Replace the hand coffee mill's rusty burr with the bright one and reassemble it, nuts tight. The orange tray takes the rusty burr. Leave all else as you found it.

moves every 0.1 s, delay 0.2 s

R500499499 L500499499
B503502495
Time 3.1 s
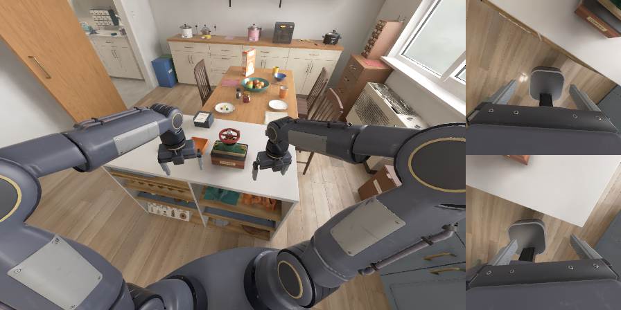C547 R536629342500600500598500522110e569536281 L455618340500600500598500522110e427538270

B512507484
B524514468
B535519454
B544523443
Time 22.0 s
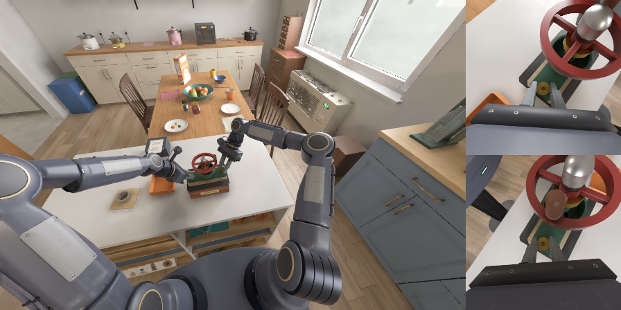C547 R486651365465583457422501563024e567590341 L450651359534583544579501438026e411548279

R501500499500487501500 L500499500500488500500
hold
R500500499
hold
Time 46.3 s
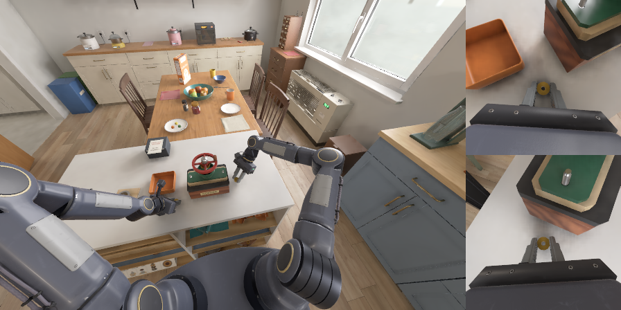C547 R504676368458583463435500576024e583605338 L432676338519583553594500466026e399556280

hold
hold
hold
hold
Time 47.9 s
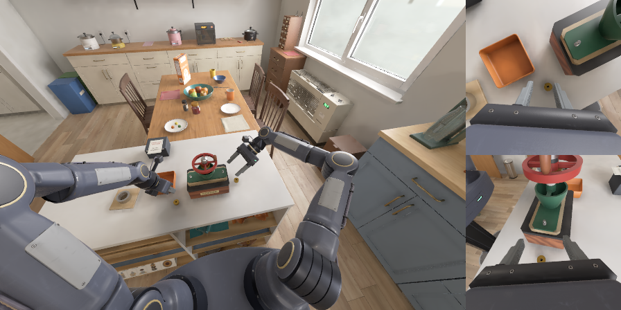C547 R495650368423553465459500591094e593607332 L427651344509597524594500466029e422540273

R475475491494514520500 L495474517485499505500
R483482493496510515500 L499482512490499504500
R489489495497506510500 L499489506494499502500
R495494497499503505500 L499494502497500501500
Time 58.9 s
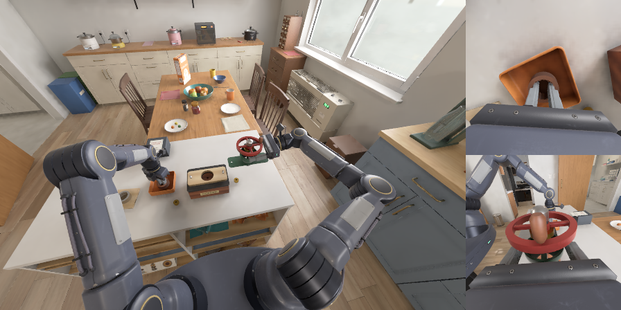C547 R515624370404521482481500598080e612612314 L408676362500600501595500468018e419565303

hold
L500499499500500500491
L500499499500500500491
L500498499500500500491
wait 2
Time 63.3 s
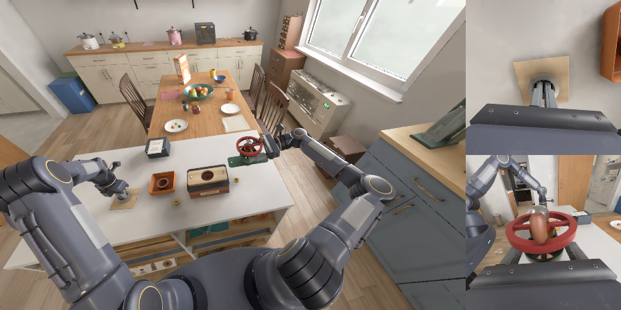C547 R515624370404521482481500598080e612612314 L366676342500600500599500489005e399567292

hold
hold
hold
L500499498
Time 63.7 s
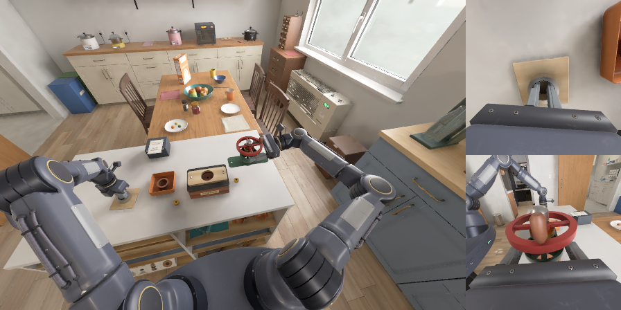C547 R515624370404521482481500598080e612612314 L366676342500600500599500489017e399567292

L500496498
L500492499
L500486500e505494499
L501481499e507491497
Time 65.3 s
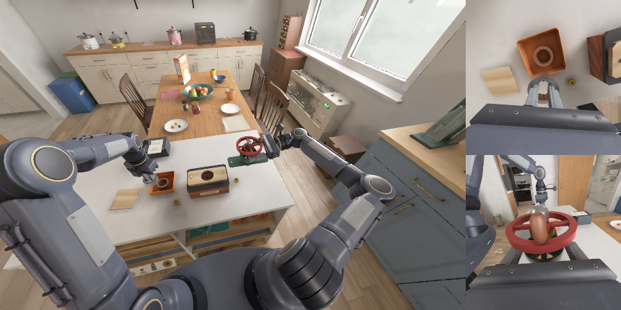C547 R515624370404521482481500598080e612612314 L410648350499600500598501480018e420547285

L557491509500503500500
L557490509500503500500
L557490509500503500500
L556491509500503499500
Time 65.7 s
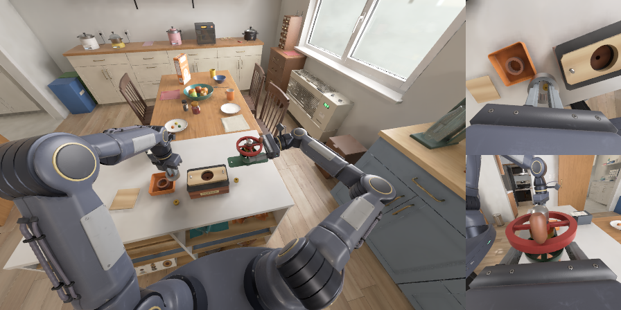C547 R515624370404521482481500598080e612612314 L438644356499600500597501475018e433546288

L555494509500503499500
L548500508500503500500
L536512506500503500500e524510514
L524522503
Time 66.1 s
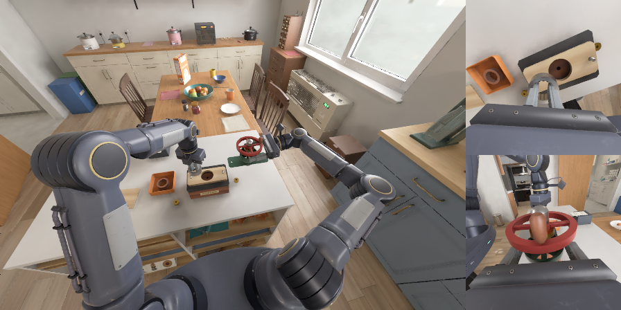C547 R515624370404521482481500598080e611612314 L461642360499600500595501470018e443548292

L511522501
L504516499
L500508499
hold
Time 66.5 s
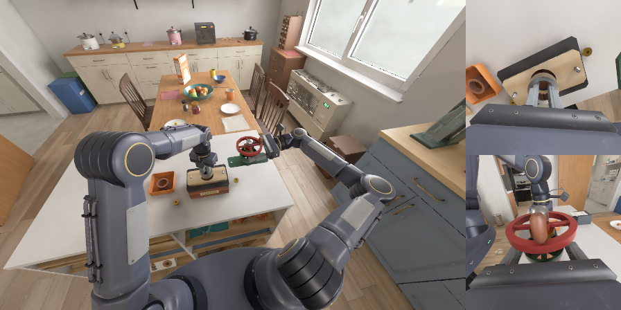C547 R515624370404521482481500598080e611612314 L468651361499600500595500469018e449552297

hold
hold
L499499499
L499501499501501500500
L499502499
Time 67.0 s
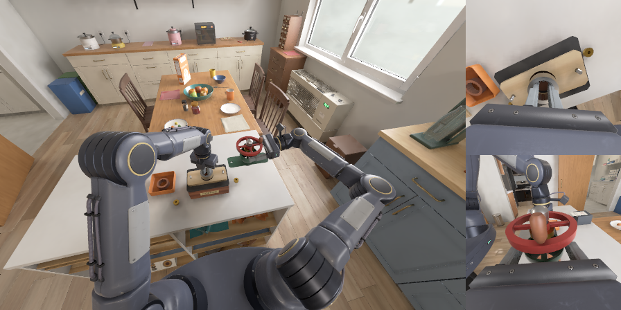C547 R515624370404521482481500598080e611612314 L468652361500600500595500469018e449552297

L499503498
L499503498
L499503499
L499504499
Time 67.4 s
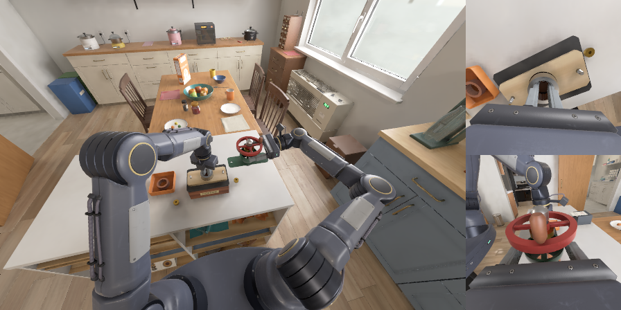C547 R515624370404521482481500598080e611612314 L468654361499600500595501468018e449553298

L499504499
L499504498
L500504498500500499500
L500503499
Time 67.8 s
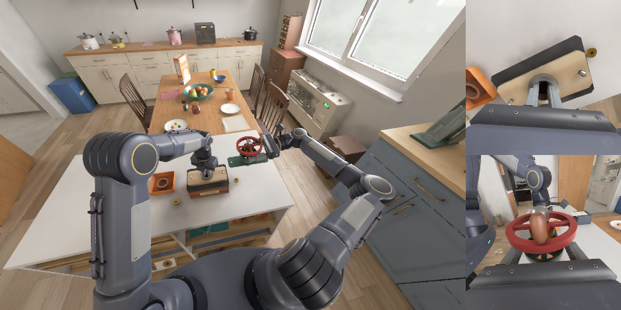C547 R515624370404521482481500598080e611612314 L468656361500600500595501468018e449553299

L499503499
L499503499
L499503499
L499502499
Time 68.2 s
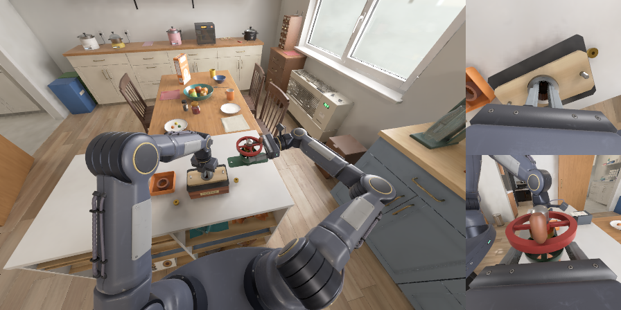C547 R515624370404521482481500598080e611612314 L468659361500600500595500468018e449554300

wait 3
L500499498
L500499498500500500491
hold
hold
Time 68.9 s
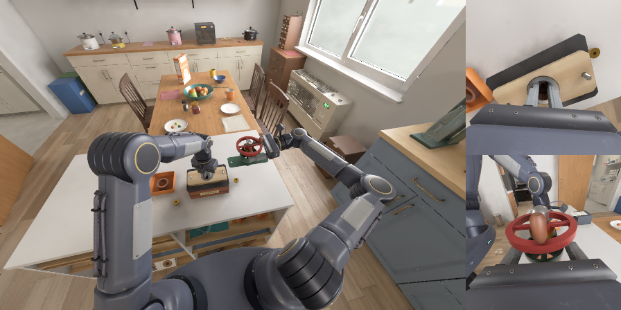C547 R515624370404521482481500598080e611612314 L468660361500600500595500468018e449555300

hold
hold
hold
hold
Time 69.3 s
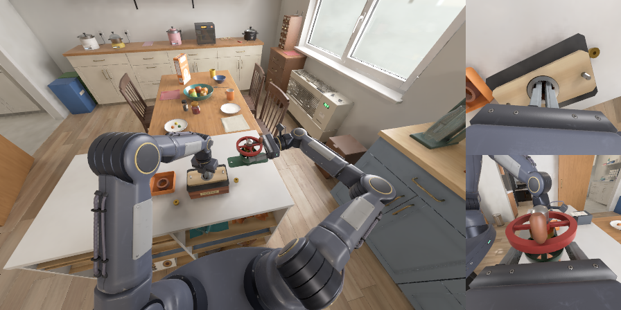C547 R515624370404521482481500598080e611612314 L468659361500600500595500468007e449555300

hold
L500498499
L500492499501500500503
R499497498 L499485498501500500503
R493497497 L497473497501500500503
R485497496 L495465496501500499532
R470497493 L488470490504500498500
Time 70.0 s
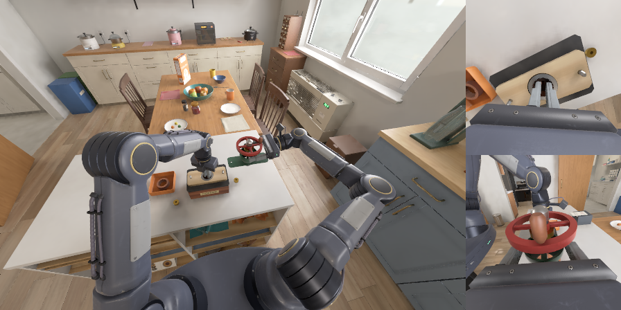C547 R514624370404521482481500598080e611612314 L468653361500600501595500468010e448552297

R458498491 L481482483507500498500
R448498488 L473497476510501497500
R444498488 L467508471513501496500
R441497487 L463514468514501495500
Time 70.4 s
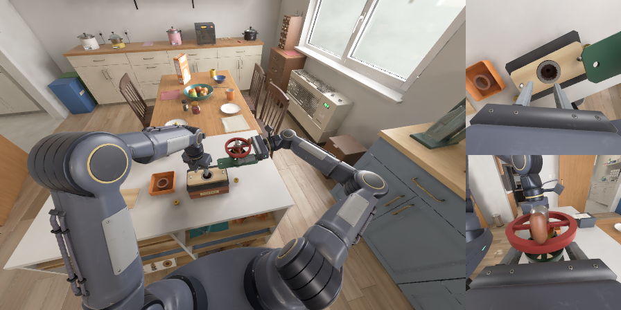C547 R500624368404521482481500598080e608612318 L462644356503600509595500468042e443545289

R443498487500500501500 L462515468514501494500
R449501489 L462516468514500494500
R460504491 L465515469514500495500
R476507494 L471512474511500496500
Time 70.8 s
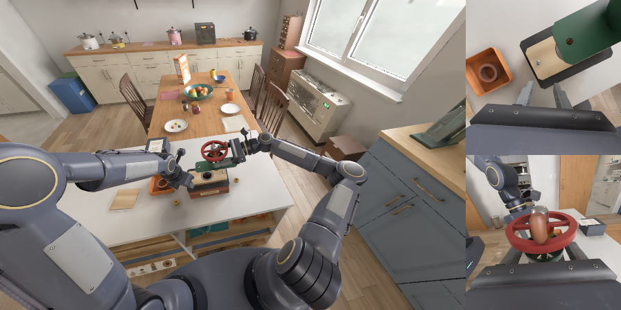C547 R476625363404521481481500598080e598611328 L447651343511595529594500466042e430539274

R490511497 L477509479509501497500
R497512500 L482507483507501498500
R498512499 L482509484507500498500
R498510498 L483514487507500497500
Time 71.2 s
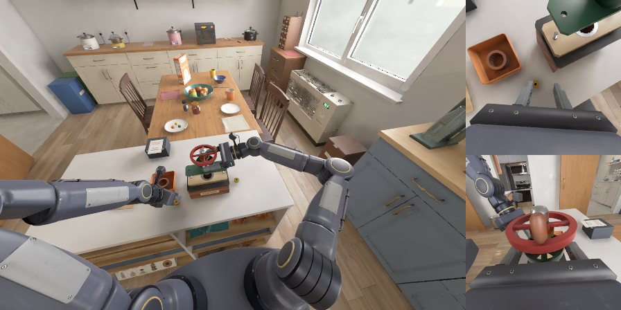C547 R467629361404521481481500598080e592613333 L435656333516588544594500466042e416539265

R500508499 L486516492506500497500
R501505500 L492515499504500499500
R501502500 L499512503
hold
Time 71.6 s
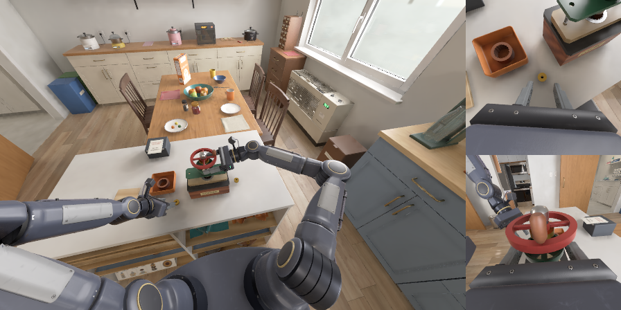C547 R466634361404521482481500598080e591616334 L429662329519583552594500466042e403545261

hold
hold
hold
hold
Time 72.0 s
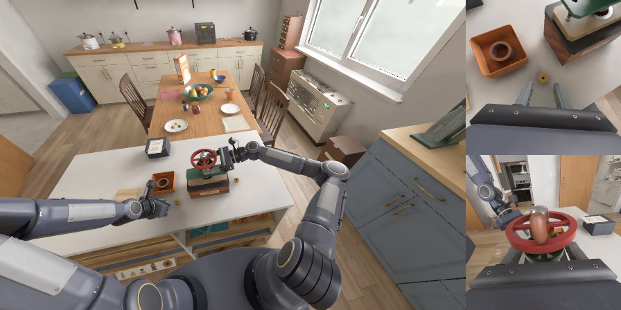C547 R466635361404521482481500598080e591617334 L429664330519583552594501465042e401547264

R501498499
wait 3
R501498499
R501500499
R500503499
R500503499
R500503499
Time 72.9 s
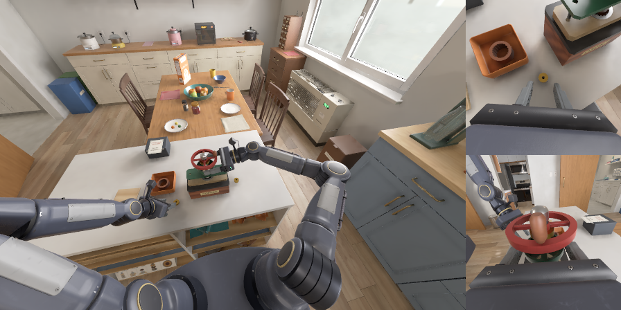C547 R467636361404521482481500598080e591618334 L429664330519583552594501466042e401547264

R501503499
R501502499
R500502499
R500502498
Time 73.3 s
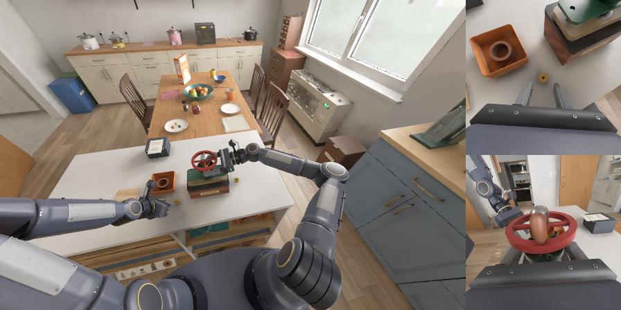C547 R467638361404521482481500598080e591619334 L429664330519583552594501466042e401547264

R500502498
R500502499
R500503499
R501503499
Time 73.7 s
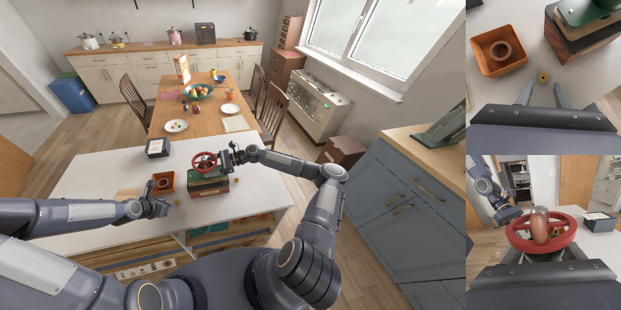C547 R467640361404521482481500598080e591620334 L429664330519583552594501466042e401547264

R501503499
R500502499
R500501499
hold
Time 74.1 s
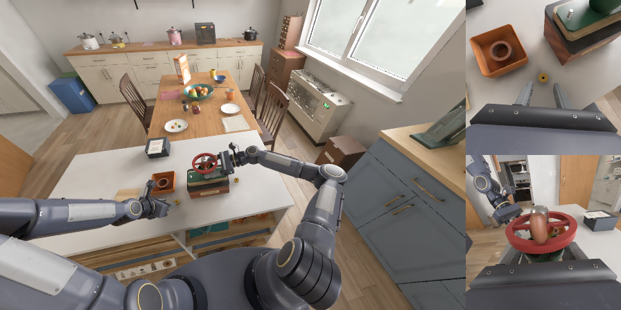C547 R467642361404520481481500598080e591622333 L429664330519583552594501466042e401547264

hold
R500498499
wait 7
R500499499500500500524
hold
hold
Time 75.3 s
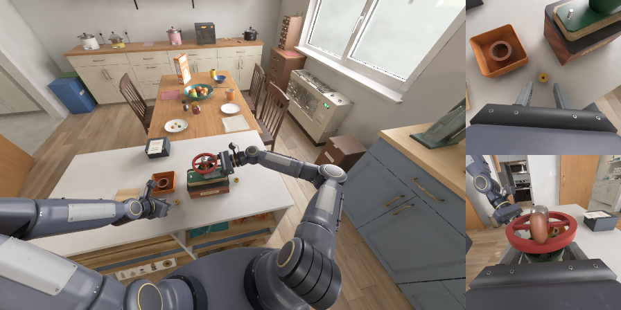C547 R466642361404520481481500598080e591622334 L429664330519583552594501466042e401547264

hold
hold
hold
R501500499
R507500500
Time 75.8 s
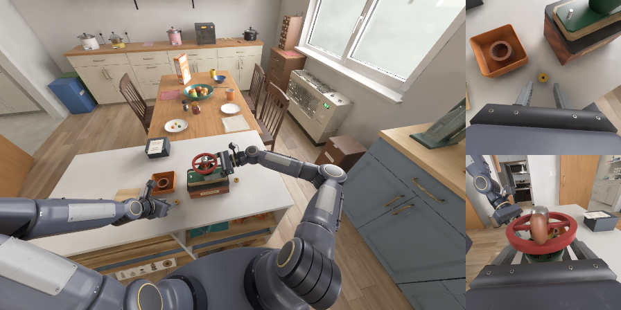C547 R466642361404520481481500598104e591622334 L429664330519583552594501466042e401547264

R516498502
R531494505
R543491507501500499500
R549495509502497495500
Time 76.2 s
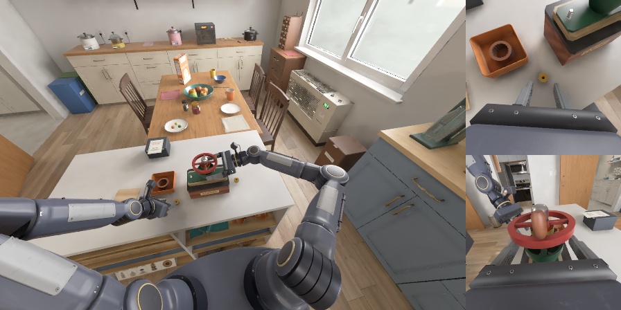C547 R471641362404520481481500598104e595622331 L429664330519583552594500466042e401548264

R549503509502493491460
R542516509505488483460
R532528509507483477460
R528535509510480473500
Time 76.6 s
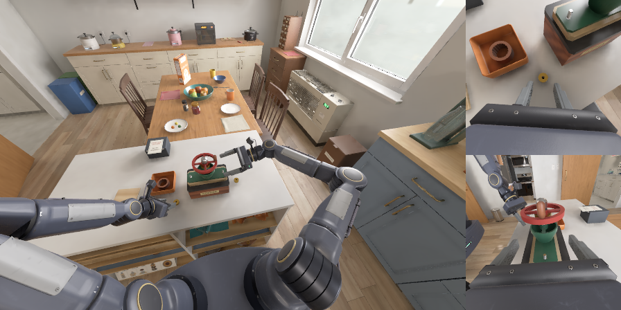C547 R490640366407528478477500597104e601616326 L429664330519583553594501466042e401548265

R525536509512480473500
R524534510515481474460
R522530510515483477464
R516521507511487484500
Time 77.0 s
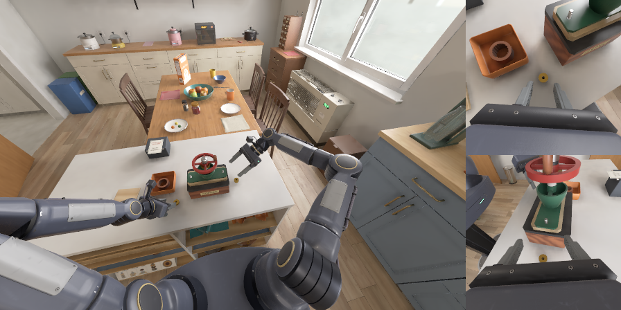C547 R504656371435566461448500586071e589602334 L429664330519583552594501466042e401547264

R510514504507491489500
R505507502504496494500
R502501500502499498500
R500499499
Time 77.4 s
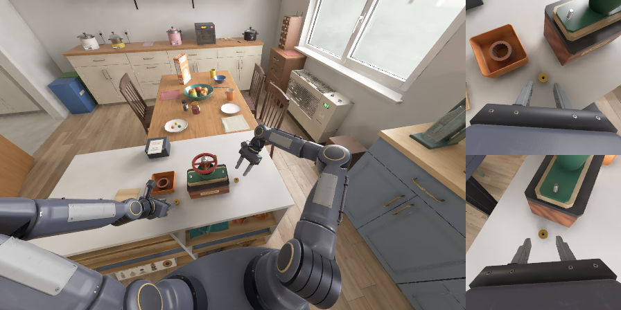C547 R510665373458583463435501576042e584599336 L429664330519583552594501466042e401547264

hold
hold
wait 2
R496505496e499506502 L501506503
R492512493e500511502 L503514507500500499500
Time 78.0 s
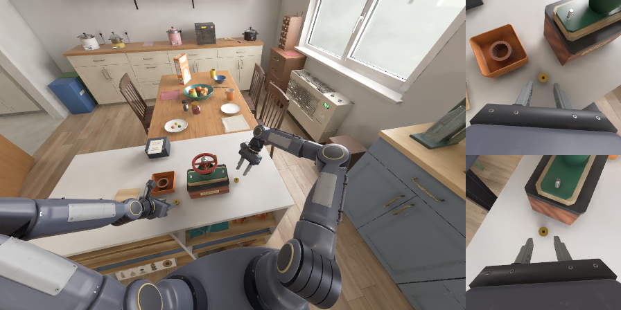C547 R510665374458583464435500576042e584599336 L429664330519583552594501466042e401547264

R488520489e498514504 L505521512
R487523487e497512504 L505524514
R490519490500500501500e497509503 L505519512
R493513493 L504513508
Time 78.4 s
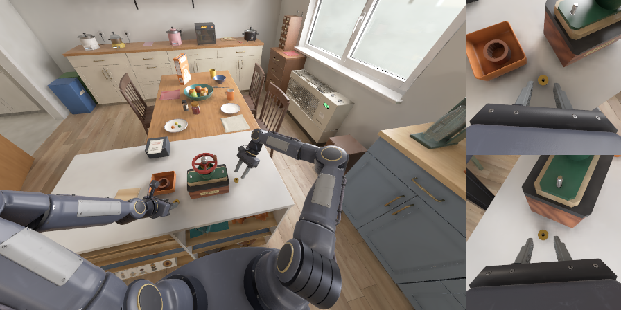C547 R507670371458583464435500576042e584602337 L430670333520583552594500465042e399552272

R496507495 L502507504
R498503497500500500475 L500503502501500500475
R499501498 L500501500
hold
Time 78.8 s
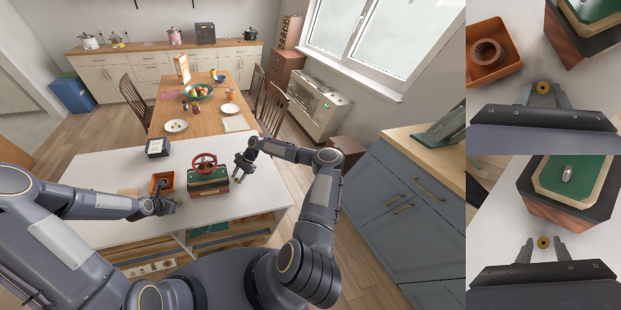C547 R504676368457583463435500576042e583605338 L432676337520583552594500465042e399557280

hold
hold
hold
hold
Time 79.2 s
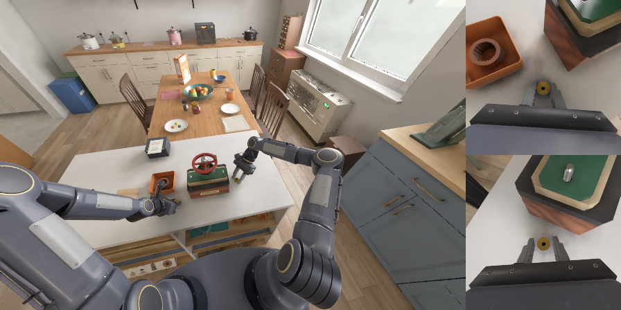C547 R503677368457583463435500576029e583605338 L432677338520583553594500465026e399557281

hold
R500498500 L500498499
R500492500500500500490 L500493499
R499484499 L501485500
R498470498501498500500 L503471502
R497457498500496500500 L506459506
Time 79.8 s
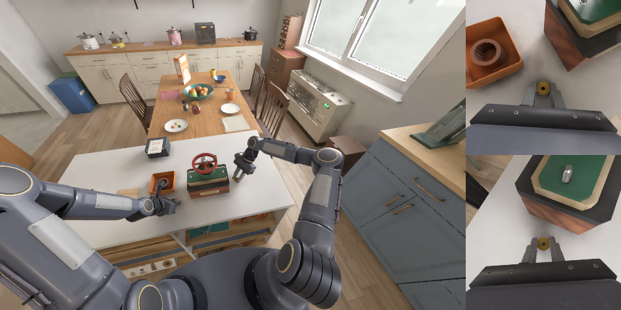C547 R503675368457583463435500576024e583603337 L432675338520583553594500465026e400555278

R492449496500492500500 L512453513
R485449495500487500500e479483506 L519454522
R478458494500481500500 L526461530
R473467493500476500500 L530468535
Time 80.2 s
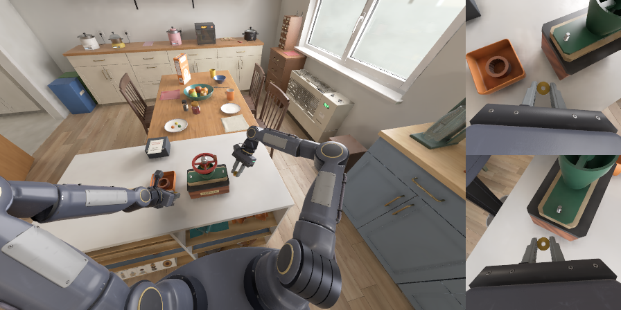C547 R501659367460583461430499571024e580595337 L434660341520583553594500465026e407546270

R474481493500476500500 L527478531
R478491493500480500500 L522485524
R487502495500488500500 L514495514
R493507497500494500500 L508503507
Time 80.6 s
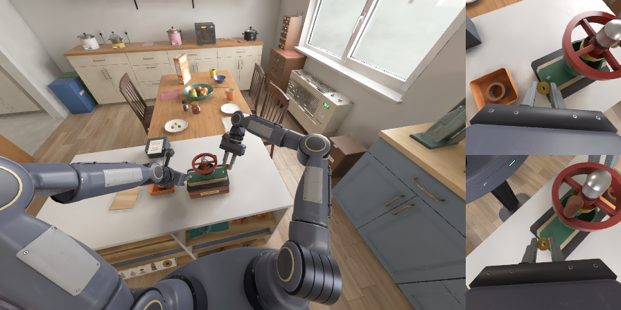C547 R491645365474583450411499545024e565592342 L446646355520583553594500465026e421540272

hold
L500501500
hold
R500500499
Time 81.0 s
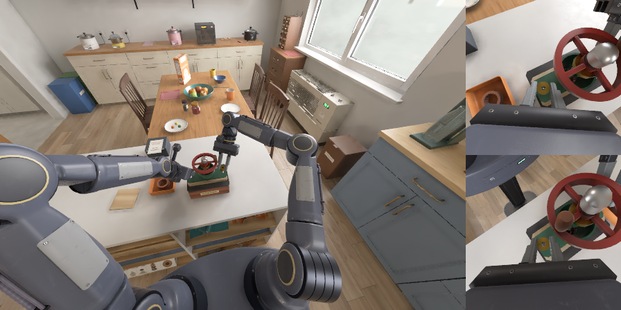C547 R487646364481583447406500534024e558594344 L450646359520583553594500465026e425541275

hold
hold
hold
R500500499
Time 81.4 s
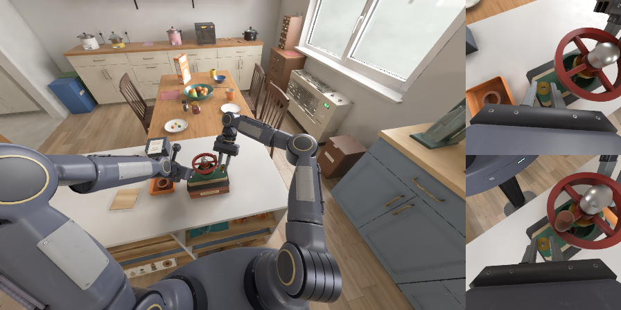C547 R487646364480583448406500534024e558594344 L450646359520583553594500465026e424541276

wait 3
L500500498
R500501498 L500502498499499500500
R500503498 L501503498
R501504499 L501504498
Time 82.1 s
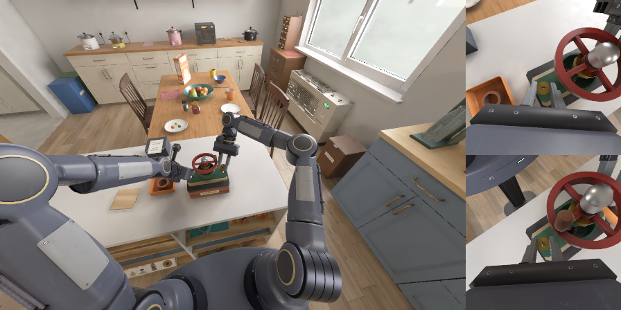C547 R487647364480583448406500534024e558594344 L450647359520583553594500466026e425541276

R501504499 L500504498
R500504499 L500504499
R500504499 L500504499
R500505499500500499500 L500505499
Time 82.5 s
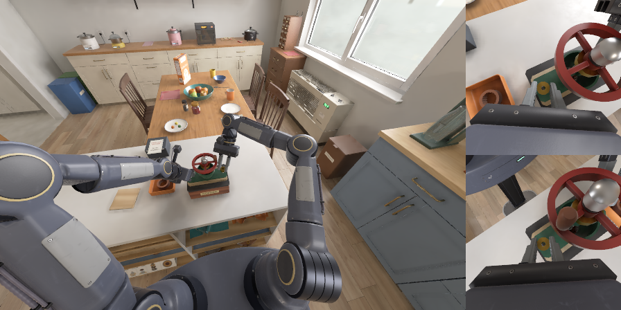C547 R487649363481583447406500534024e559595344 L450648359519583552594499466026e425541277

L500503499
R500500499 L500501499
hold
hold
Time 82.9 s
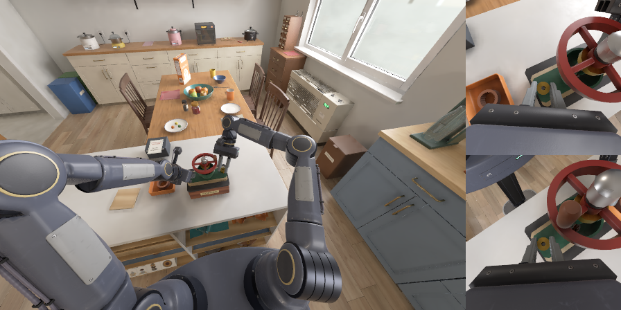C547 R487650364481583447406500534024e558596344 L450650359519583552594499466026e425542278

R499500499500509500500 L501500499500510500500
R499500499500520500500 L501500499500521501500
R498500500500531500500e533494490 L502500499500531500500e453523503
R498500500500538500500 L502500498500538500500
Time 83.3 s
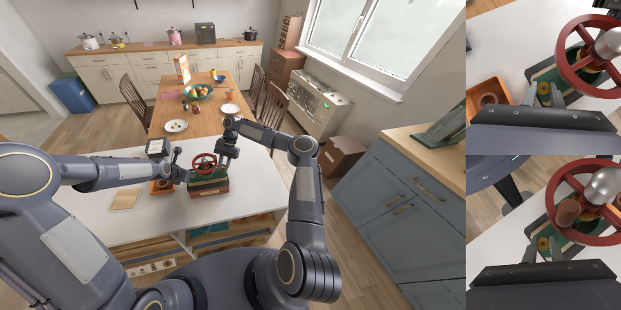C547 R487650364474583451412500548024e563595343 L450650359527583549588500452026e416545278

R498500501500543500500 L502500498501543500500
R498500501500545500500 L502500498501545500500
R499500501501546500500e524469476 L501500498501546500500
R499500502500546499500 L501500498501547500500
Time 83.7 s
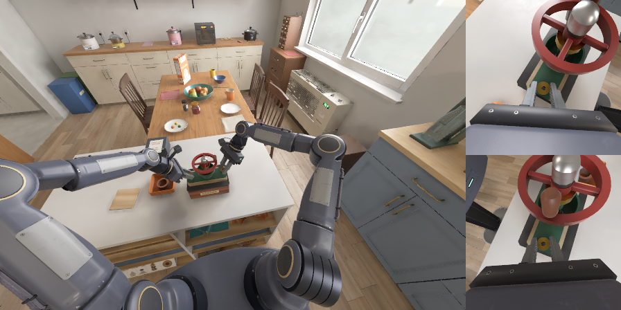C547 R486650364450583476457500590024e579586335 L450650358550583524544499410026e399558282

R500500502500545499500 L501500498501546499500
R500501502500545499500 L500500498501546499500
R500501501500539499500 L500500499501539499500
R501501501500531499500 L500500499501531500500
